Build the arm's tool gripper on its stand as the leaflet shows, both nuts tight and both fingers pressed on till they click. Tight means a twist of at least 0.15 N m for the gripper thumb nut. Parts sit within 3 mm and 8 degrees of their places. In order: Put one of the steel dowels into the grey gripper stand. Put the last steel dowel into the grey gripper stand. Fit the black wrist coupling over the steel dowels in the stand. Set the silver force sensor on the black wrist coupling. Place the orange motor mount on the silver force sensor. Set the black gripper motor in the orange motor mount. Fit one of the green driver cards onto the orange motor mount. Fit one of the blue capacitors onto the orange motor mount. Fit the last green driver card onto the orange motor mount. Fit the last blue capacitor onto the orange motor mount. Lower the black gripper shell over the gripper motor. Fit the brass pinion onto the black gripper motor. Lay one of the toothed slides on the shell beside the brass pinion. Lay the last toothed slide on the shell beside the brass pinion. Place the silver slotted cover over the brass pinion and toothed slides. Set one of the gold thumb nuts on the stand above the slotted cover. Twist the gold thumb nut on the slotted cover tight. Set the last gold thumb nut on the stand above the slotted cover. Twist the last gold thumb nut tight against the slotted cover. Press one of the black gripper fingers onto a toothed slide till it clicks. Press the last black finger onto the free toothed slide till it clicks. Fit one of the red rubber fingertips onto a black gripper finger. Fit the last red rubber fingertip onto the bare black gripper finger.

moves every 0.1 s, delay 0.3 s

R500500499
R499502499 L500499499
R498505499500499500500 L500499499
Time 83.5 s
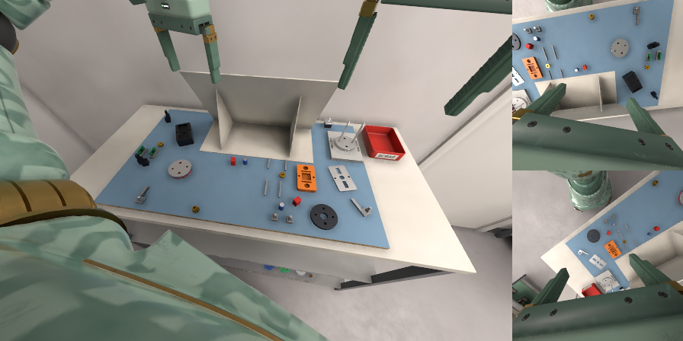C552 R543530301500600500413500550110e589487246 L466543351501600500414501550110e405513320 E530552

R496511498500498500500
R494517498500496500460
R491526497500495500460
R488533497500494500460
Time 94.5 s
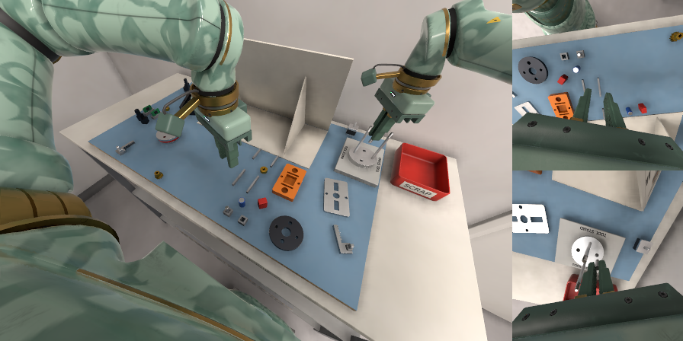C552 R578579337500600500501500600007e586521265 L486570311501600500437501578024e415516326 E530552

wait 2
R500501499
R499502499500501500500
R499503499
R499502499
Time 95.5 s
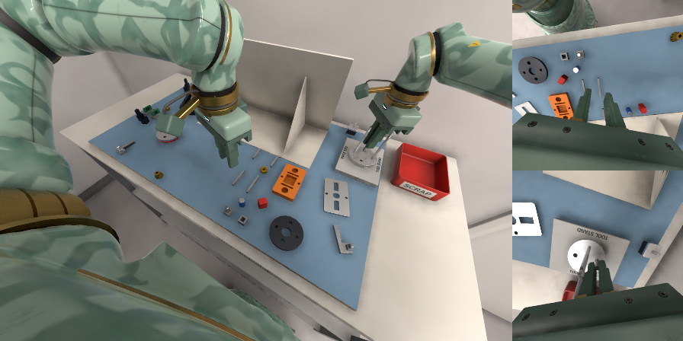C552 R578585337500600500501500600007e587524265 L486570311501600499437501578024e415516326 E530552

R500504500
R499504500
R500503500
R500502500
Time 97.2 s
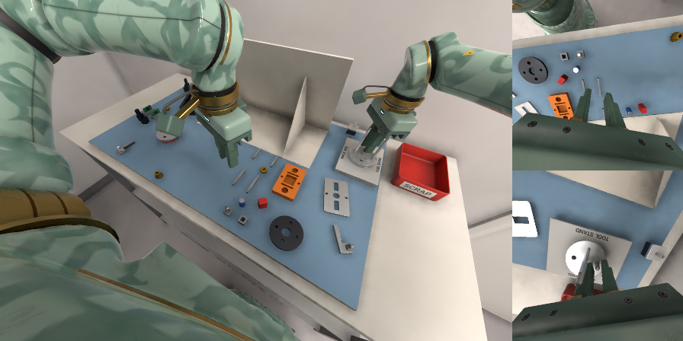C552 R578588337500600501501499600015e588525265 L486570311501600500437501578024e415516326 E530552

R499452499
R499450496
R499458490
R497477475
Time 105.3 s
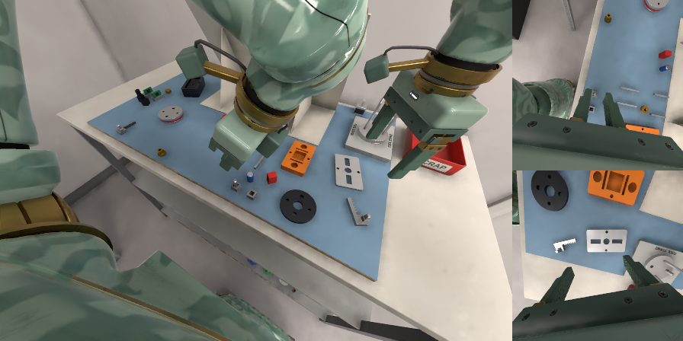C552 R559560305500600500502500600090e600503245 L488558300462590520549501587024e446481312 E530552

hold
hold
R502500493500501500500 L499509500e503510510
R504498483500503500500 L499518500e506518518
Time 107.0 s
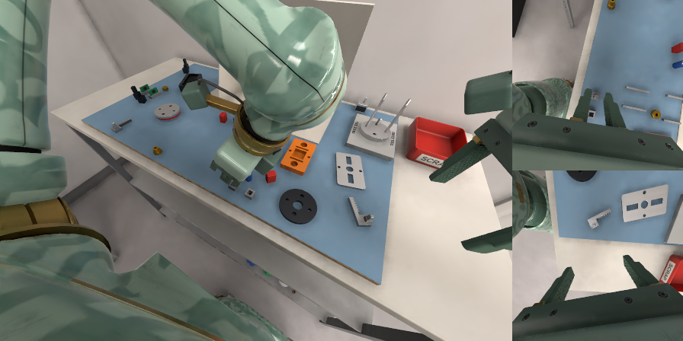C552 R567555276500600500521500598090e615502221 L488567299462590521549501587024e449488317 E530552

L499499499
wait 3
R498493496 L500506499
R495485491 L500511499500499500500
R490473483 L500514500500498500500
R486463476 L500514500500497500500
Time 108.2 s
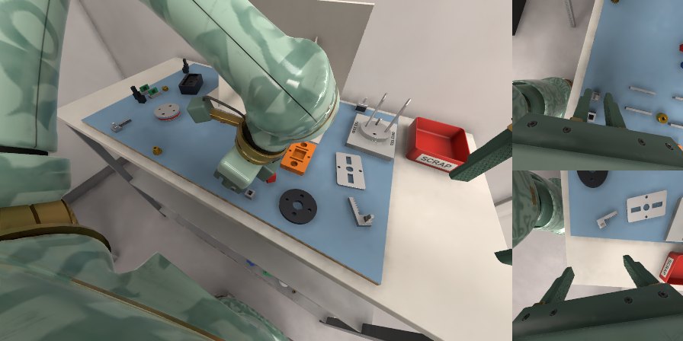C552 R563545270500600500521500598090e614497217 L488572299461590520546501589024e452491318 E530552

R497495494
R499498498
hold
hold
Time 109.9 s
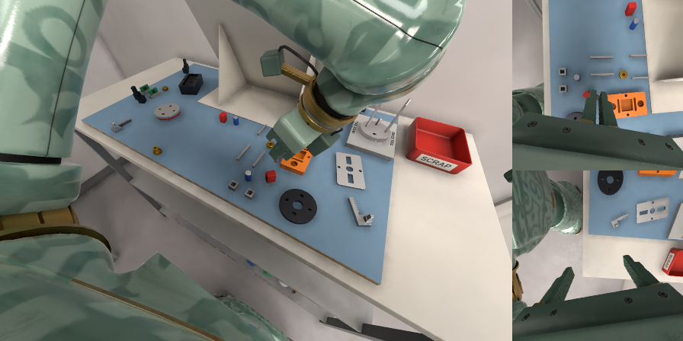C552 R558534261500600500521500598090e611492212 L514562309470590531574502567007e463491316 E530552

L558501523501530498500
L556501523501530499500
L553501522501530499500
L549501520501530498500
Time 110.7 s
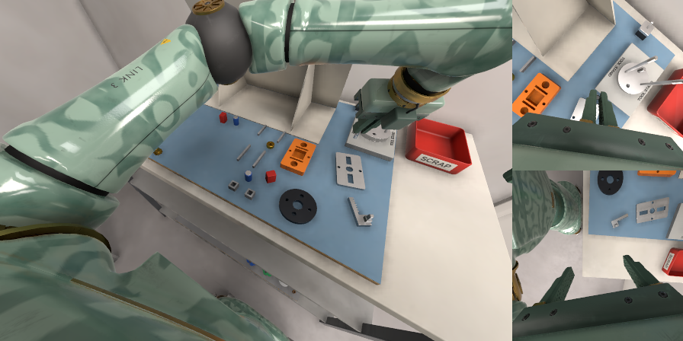C552 R559534261500600500521500598090e611492212 L562563329504591542599500489007e488520319 E530552

L519504508501516499500
L512505504501510499500
L506504501501505499500
hold
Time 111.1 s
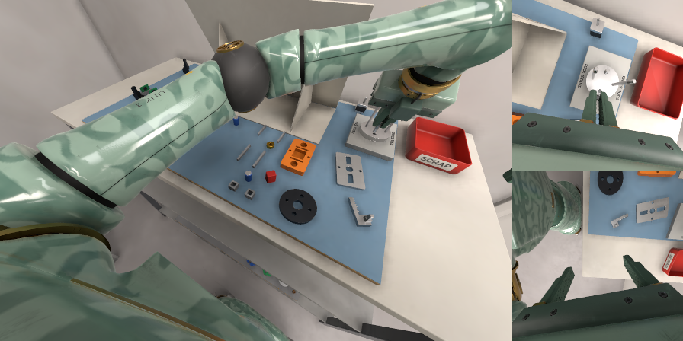C552 R559534261500600500521500598090e612492212 L576564335520591537590499456007e494530317 E530552

hold
hold
L499500501
L498500502
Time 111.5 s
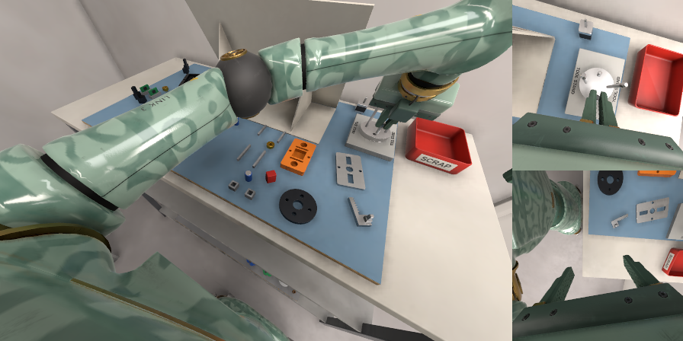C552 R559534261500600500521500598090e612492212 L578565335523590537587499450007e495532316 E530552

L498501502
L499502501
L500502500
L500502499
L500502499
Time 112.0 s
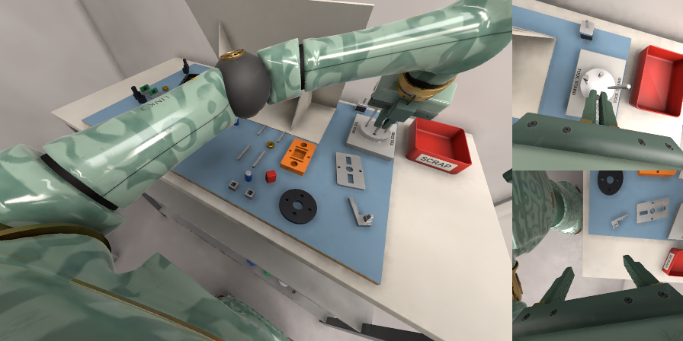C552 R559534261500600500521500598090e612492212 L578566336523590537587499450007e494533316 E530552

L500502499
L499502499
L499503500
L500502500
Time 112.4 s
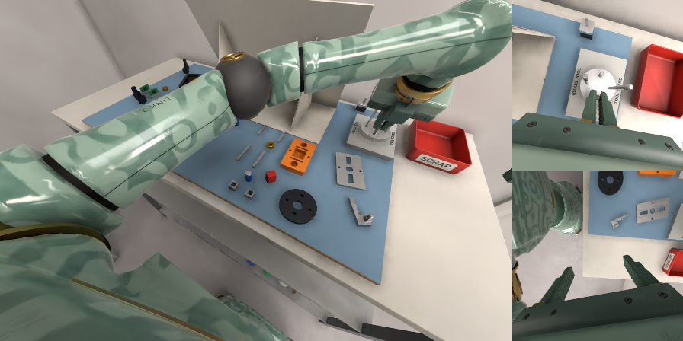C552 R559534261500600500521500598090e612492212 L578567336523590537587499450007e494533317 E530552

L500502500
L500503500
L500503500
L500502500
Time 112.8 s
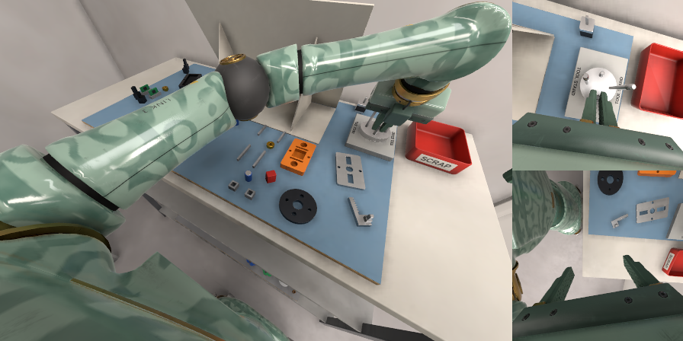C552 R559534261500600500521500598090e612492212 L578568336523590537587499450007e494534317 E530552

hold
hold
L499500500500500500514
L499500500500500500508
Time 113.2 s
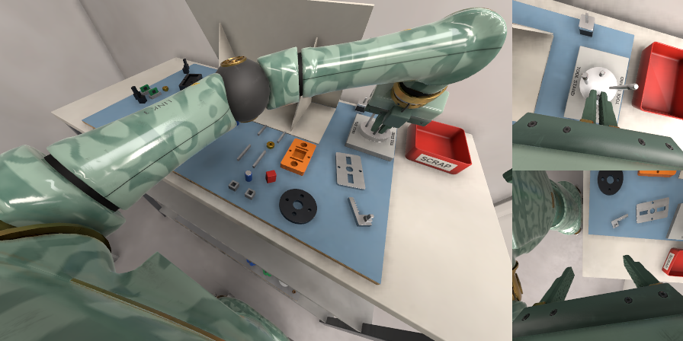C552 R559534261500600500521500598090e612492212 L578569336523590537587499450007e494535317 E530552

hold
L500499499
hold
hold
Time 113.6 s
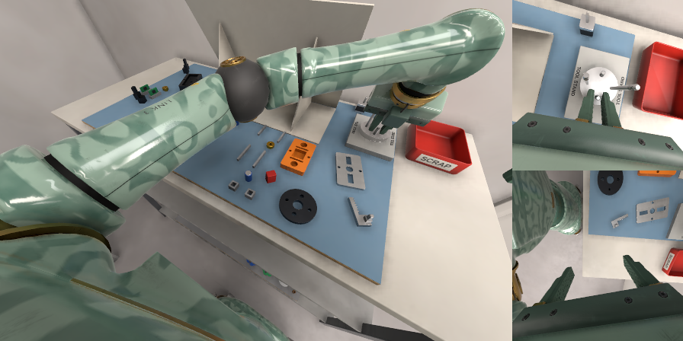C552 R559534261500600500521500598090e612492212 L577569336523590537587499450015e494535317 E530552

hold
L498493499
L495487497500499500500
L484484493499499501500
L470486488498499502540
L452493483496498502540
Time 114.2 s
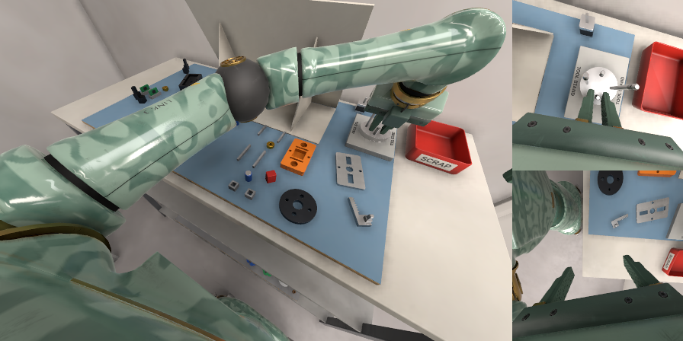C552 R559534261500600500521500598090e612492212 L577568336523590537587499450015e494534317 E530552

L439499479494497503540
L432502478493496504535
R498500500 L430503479493496505500
R494502503501496501500 L430503482492496505500
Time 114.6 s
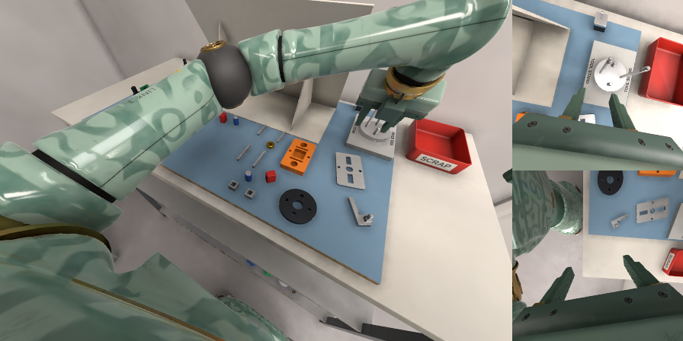C552 R559534261500600500521500598090e611492212 L566563331521591535588499452055e485531323 E530552

R488506508501490503500 L431503485492496505500
R478514516500479507500 L433503488492496504500
R468521523500470510500 L435503491492497504500
R460526528499463513500e491517544 L438502495492497504500
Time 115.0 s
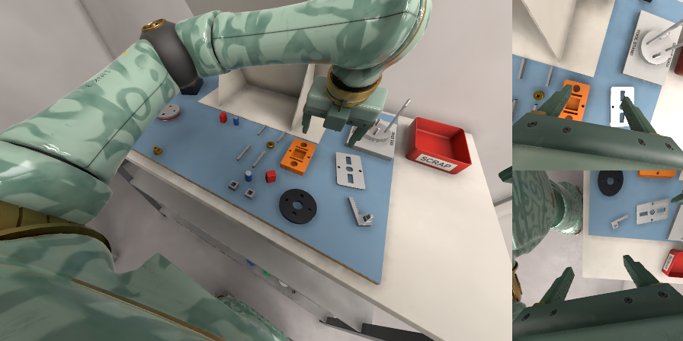C552 R558534261499600500519500598090e611492213 L537565323515595528590498456090e462527332 E530552

R456529530497459515500 L440502498493496504500
R455535531494457515500 L441502501493496504500
R456541530493457514500 L443502504492496504500
R459548528492460511500 L445502508492497504500
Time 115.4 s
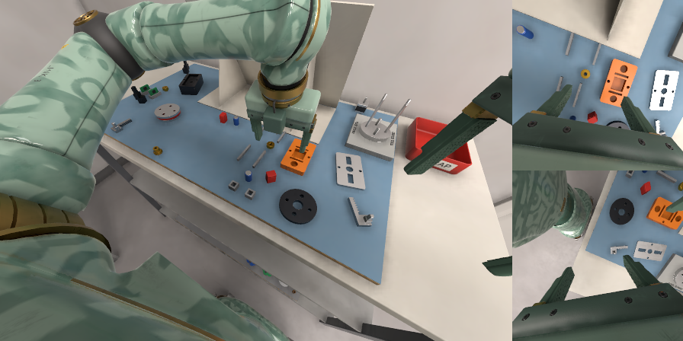C552 R545542270487599496480501598090e609497227 L511566320510598519592498461090e438525333 E530552

R465551523492465509500 L447502511493497503500
R475542516494474506500 L449502514493496503500
R485528510496484504500 L452502516493496503500
R494514505 L454501519493497503500
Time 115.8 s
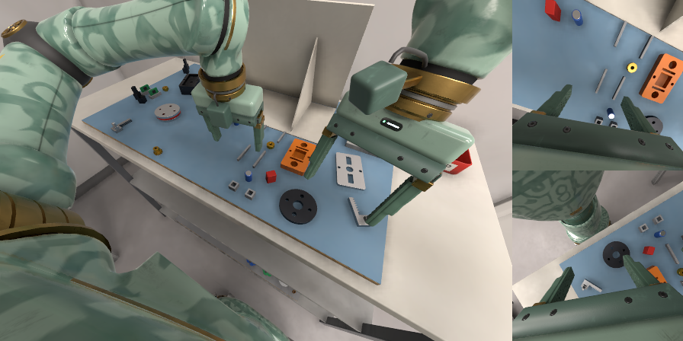C552 R527559282476594474428501569090e597509251 L488567321505599509594498466090e415527327 E530552

R498505501500498500500 L455502523493497503500
L457502527493496503500
L459502530493496503500
L461502534493497502500
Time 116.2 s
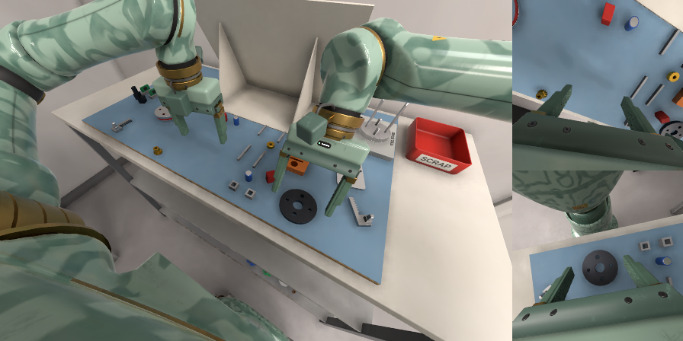C552 R520572287479590461412500547090e587517261 L468568328502600500595498470090e397531317 E530552

L463502537493497502500
L465502540494496502500
L468502542494496503500
L472502541494497502500e514494513
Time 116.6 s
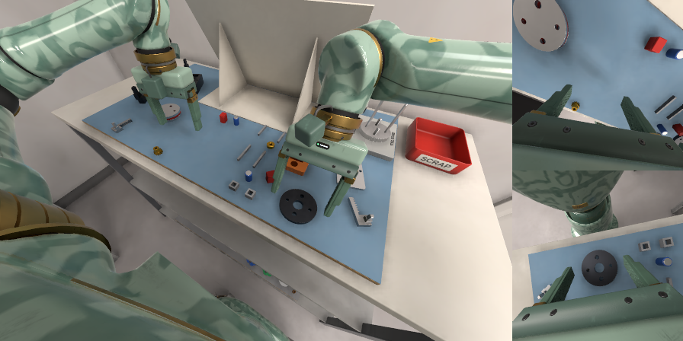C552 R520572287480590461412500547090e587517261 L451569341499599489597498475090e391533312 E530552

L477502536495498502500e515492512
L484503527498498501500e513493511
L490504517499499501500
L495503508
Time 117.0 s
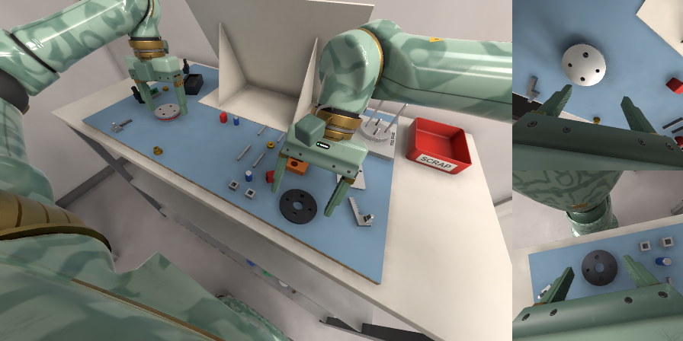C552 R520572287480590461412500547090e587517261 L438569358498598479598498480090e394532315 E530552

L498501503
hold
hold
R500505500 L500505499
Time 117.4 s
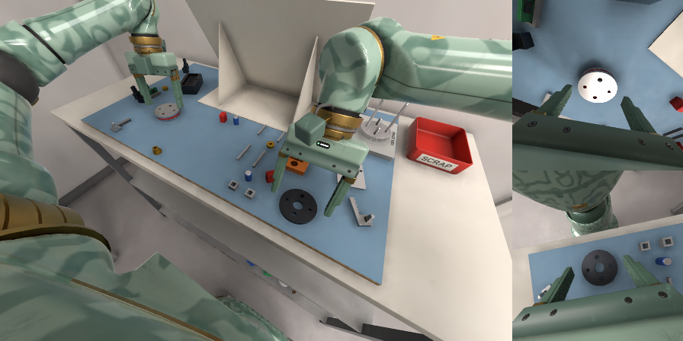C552 R520572287480590461412500547090e587517261 L433571366497597476598498482090e398530318 E530552

R500510500 L499511499
R500514499 L499514499
R500514499 L499513499
R500509499 L500509499
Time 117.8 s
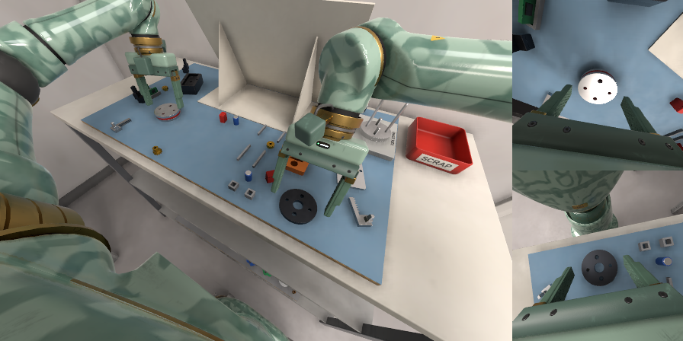C552 R520573287480590461412500547090e587517261 L433571366497597476598498482090e398531318 E530552

R500504499 L500504499
hold
hold
R500499500500500500473 L499499499500500500473
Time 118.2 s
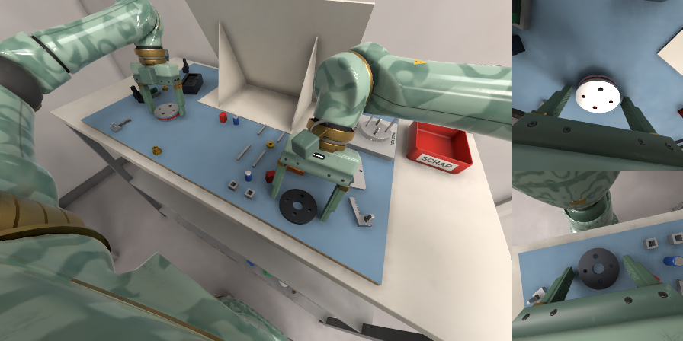C552 R520578287480590461412500547090e587521262 L433577366497597476598498482090e397533317 E530552

hold
R500500499
hold
hold
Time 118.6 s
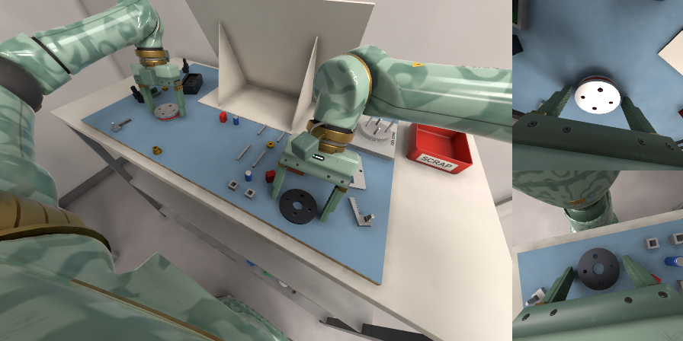C552 R520578287480590461412500547073e587521262 L433577366497597476598498482089e397533317 E530552

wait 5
R505491506500507500500
R512482515500517500500
R522477528500530500500
R529477538501541500500
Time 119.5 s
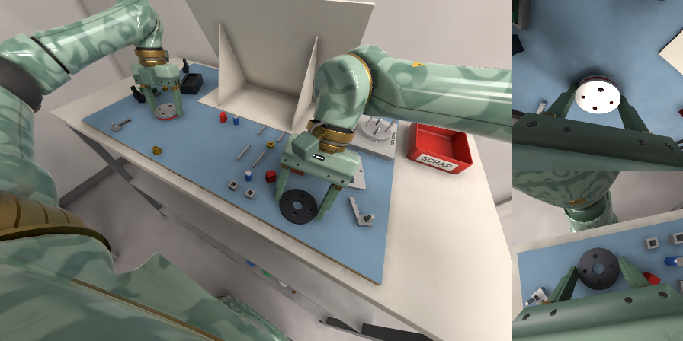C552 R520578287480590461412500547073e587521262 L433577366497597476598498482074e397533317 E530552

R534477543501548500500
R535477543501550500500
R535477542501550500500e517493483
R535477540501550500500
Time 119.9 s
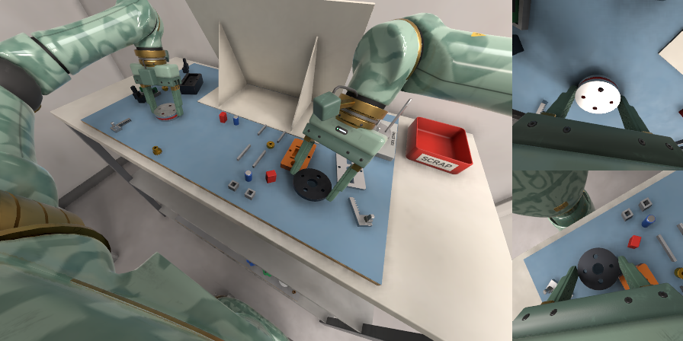C552 R528570298466590472437501578073e594519257 L433577366497597476598498482074e397533317 E530552

R534476538501551500500
R534477535501550500500
R533477533501550500500
R533477530500551500500
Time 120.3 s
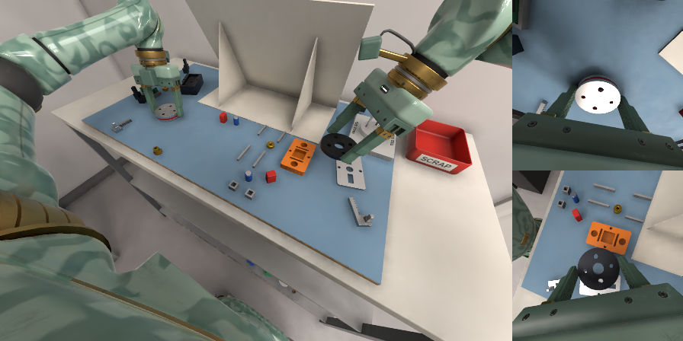C552 R543562316457590502505501600073e601517251 L433578366497597476598498482074e397533317 E530552

R533476527500551499500
R532477524501550499500
R530481521501550499500
R529487518501550499500
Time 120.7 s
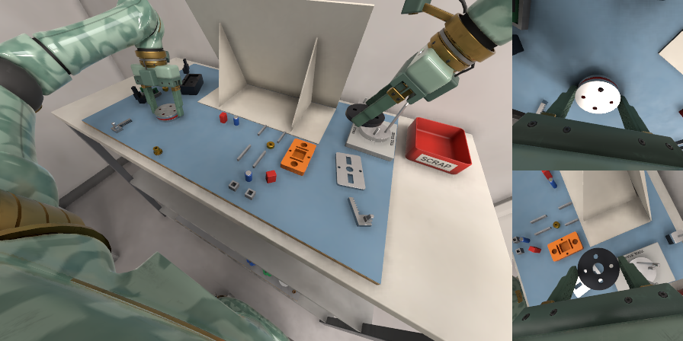C552 R557552330469590530571501571073e603512247 L433578366497597476598498482074e397533317 E530552

R528497514500550499500
R526506511500547499500
R519508507500536499500
R512507503500524499500
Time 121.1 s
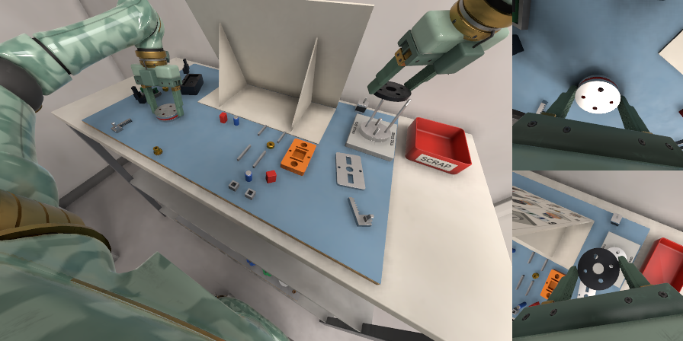C552 R570545339497590543600501506073e598505248 L433578366497597476598498482074e397533317 E530552

R505503500500512499500
hold
R500499499
hold
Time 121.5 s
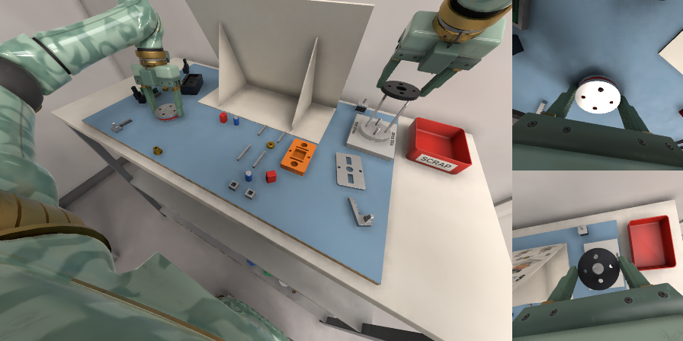C552 R579548343519590538589501454073e591503252 L433578366497597476598498482074e397533317 E530552

R500500499
R500501499
R500503498501500499500
R500503498
R500503499
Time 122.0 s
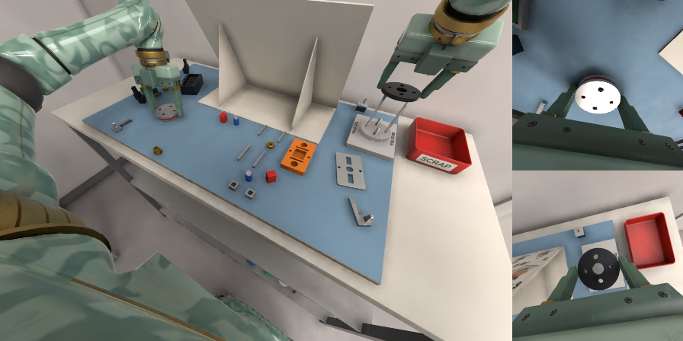C552 R579548343521590538587500451073e591503253 L433578366497597476598498482074e397533317 E530552

R500502499
R500502499
R500502499
R500502500
